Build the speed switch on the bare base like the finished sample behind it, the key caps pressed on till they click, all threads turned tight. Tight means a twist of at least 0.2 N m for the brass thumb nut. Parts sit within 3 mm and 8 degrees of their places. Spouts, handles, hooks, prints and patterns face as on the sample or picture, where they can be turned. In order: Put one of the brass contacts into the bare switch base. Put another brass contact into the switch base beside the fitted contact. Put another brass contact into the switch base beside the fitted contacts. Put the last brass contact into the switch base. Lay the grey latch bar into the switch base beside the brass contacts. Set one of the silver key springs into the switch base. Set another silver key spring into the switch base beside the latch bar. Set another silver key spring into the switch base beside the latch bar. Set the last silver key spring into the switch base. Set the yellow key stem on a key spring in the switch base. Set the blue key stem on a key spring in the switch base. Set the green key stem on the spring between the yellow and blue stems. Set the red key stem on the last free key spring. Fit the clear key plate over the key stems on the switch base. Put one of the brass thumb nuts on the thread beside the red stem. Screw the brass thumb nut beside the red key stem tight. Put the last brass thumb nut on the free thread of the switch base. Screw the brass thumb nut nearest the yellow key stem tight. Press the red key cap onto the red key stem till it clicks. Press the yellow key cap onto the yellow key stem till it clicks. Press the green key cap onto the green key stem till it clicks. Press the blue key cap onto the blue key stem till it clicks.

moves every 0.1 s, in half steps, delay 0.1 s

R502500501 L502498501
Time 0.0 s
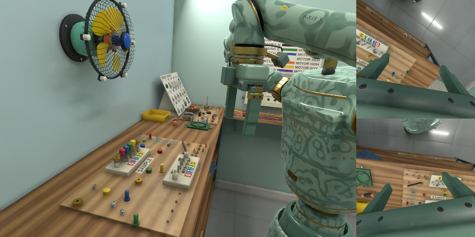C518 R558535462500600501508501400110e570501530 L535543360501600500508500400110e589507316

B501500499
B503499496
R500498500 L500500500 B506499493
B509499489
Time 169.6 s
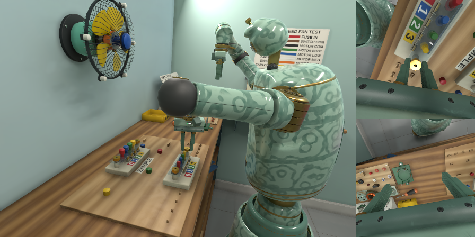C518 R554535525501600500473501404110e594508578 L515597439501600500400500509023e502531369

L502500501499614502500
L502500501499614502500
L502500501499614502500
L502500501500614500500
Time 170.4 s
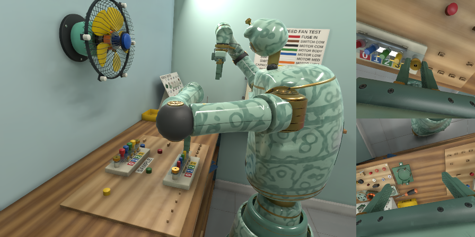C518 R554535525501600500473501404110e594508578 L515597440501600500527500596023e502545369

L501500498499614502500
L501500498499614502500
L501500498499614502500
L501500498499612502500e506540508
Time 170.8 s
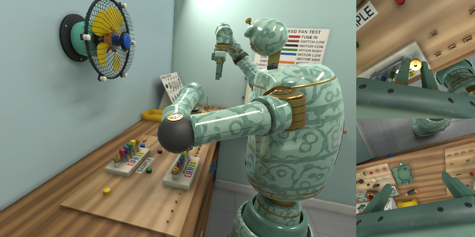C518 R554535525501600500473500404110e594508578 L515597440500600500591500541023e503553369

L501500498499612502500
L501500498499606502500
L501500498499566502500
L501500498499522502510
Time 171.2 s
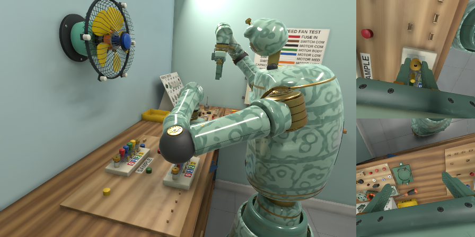C518 R554535525501600500473500404110e594508578 L515597440501600500591499459023e504561371

hold
hold
hold
L500498500500490500500
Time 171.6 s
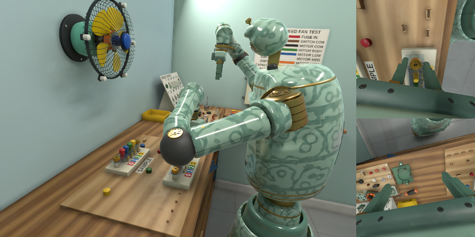C518 R554535525501600500473501404110e594508578 L515597439500600500587500450033e504562371

L500498500500450500500
L500500500500408500500e495476494
L502498501502390501500
L502498501502388501500
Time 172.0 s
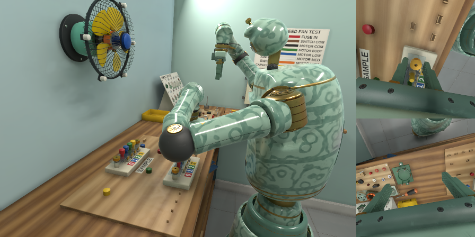C518 R554535525501600500473501404110e594508578 L515597440500600499599500485033e504558370

L502498501501388498500
L500498500501388498500
L501498498502386501500e497470495
L501498498502386501500
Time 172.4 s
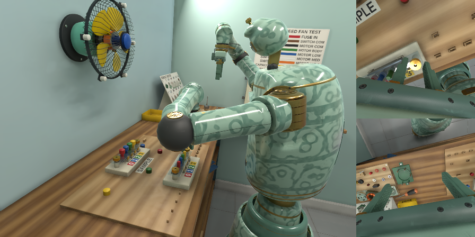C518 R554535525501600500473501404110e594508578 L515597440501600500575500566033e502550369

L502500501501388498500
L502500501500388500500
L502498501500386500500
L500498500502386499500
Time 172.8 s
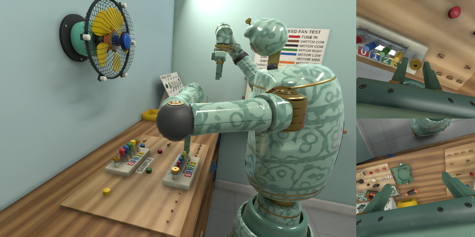C518 R554535525501600500473501404110e594508578 L515597440500600500498500600033e502543369

L500498500502388501500e500474500
L502498501500388500500
L502498501501386498500
L500498500501386498500
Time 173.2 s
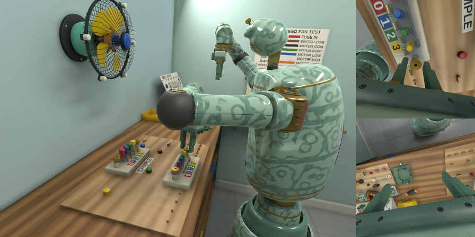C518 R554535525501600500473501404110e594508578 L515597440500600500422500563033e502536369

L501500498500388500500
L500500500500388500500
L502498501502386499500
L502498501502386499500
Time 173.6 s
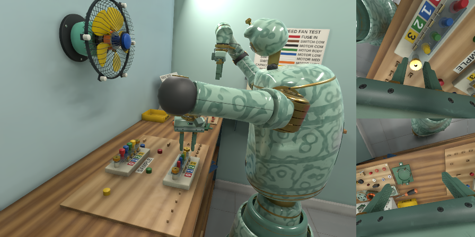C518 R554535525501600500473501404110e594508578 L515597440500600500402500481033e502528370

L501498498500388500500e504476509
L500498500500388500500
L500500500502386499500
L502500499502394499500
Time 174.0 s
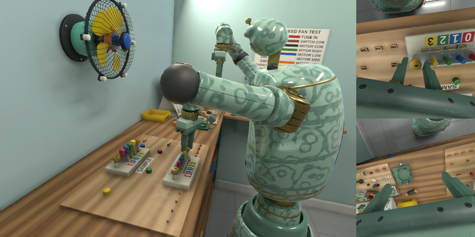C518 R554535525501600500473501404110e594508578 L515597440500600500452500412033e503521371

L502498499500436500500
L500498500500478500467
hold
hold
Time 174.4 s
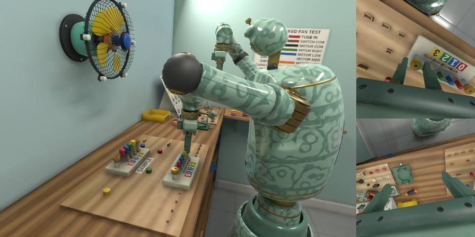C518 R554535525501600500473501404110e594508578 L515597440500600500501500400032e504517372

hold
hold
hold
L502498501500550500500
L502498501499598502500
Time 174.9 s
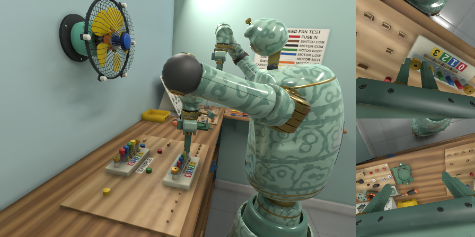C518 R554535525501600500473501404110e594508578 L515597439500600500495500400023e504517372

L502498501499612502500
L500498500498614499500
L500498500498614499500
L500498500499612502500
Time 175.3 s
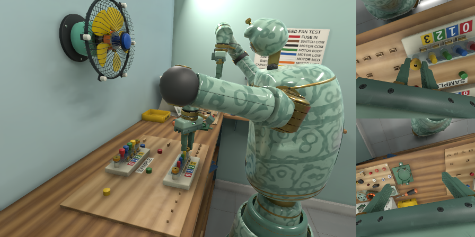C518 R554535525501600500473501404110e594508578 L515597439500600500421500438023e503524370

L502498501499612502500
L502498501499614502500
L502498501499614502500
L502498501499614502500
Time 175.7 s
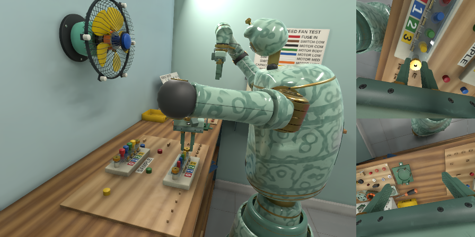C518 R554535525501600500473501404110e594508578 L515597439501600500402501520023e502531369

L502498501499614502500e499538498
L502498501499614502500
L502498501501614502500
L502498501502614501500
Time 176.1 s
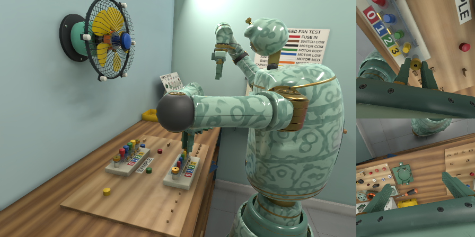C518 R554535525501600500473501404110e594508578 L515597440500600500453501588023e502538369

L500500500500612500500
L500500500500612500500
L500500500500614500500
L500498500499614502500e502538501
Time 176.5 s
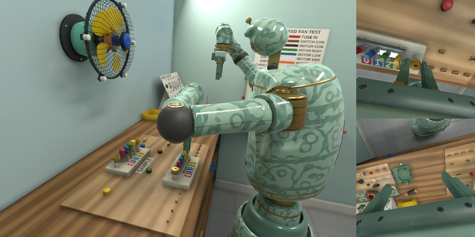C518 R554535525501600500473500404110e594508578 L515597440501600500537500593023e502545369

L500500500499614502500
L500500500500612500500
L500500500499612502500
L501500498499614502500e507538506
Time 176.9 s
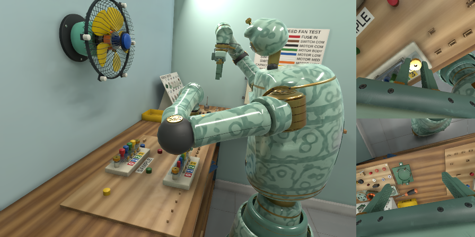C518 R554535525501600500473500404110e594508578 L515597440501600500595500532023e503553369

L501500498499614502500
L501500498499606502500
L500500500499564502500
L500500500499522502510
